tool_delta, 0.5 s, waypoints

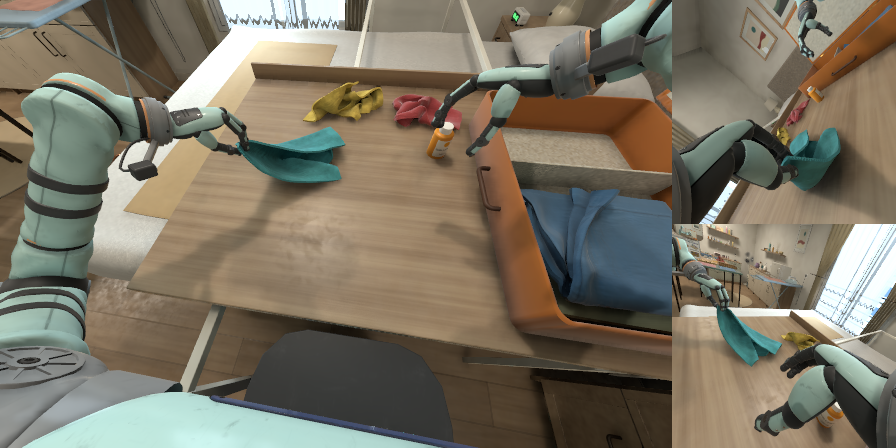R 177 232 294, -42 88 -21, -45 -1 89, 61, tips 12 2 105, 18 76 106, 3 76 105. L -192 293 343, 30 93 22, -74 37 -56, 1, tips 12 -33 104, 17 -47 105, 4 -46 104. Base. Head 9 49. Camera 426, -2 86 51, 100 3 0

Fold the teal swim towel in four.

R500499499500500500501t500500500i500500500m500500500 L495573520505500500499t502485494i500510496m500504498 B500500500
